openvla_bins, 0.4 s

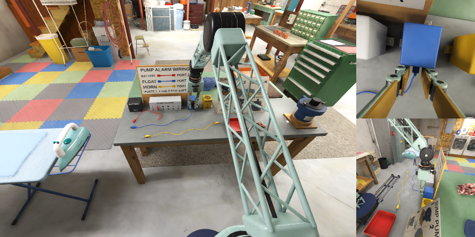R 123 -111 1202, 0 72 69, 100 -4 4, 30. Camera 824, 0 -72 -69

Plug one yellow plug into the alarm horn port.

128 127 120 128 128 128 43
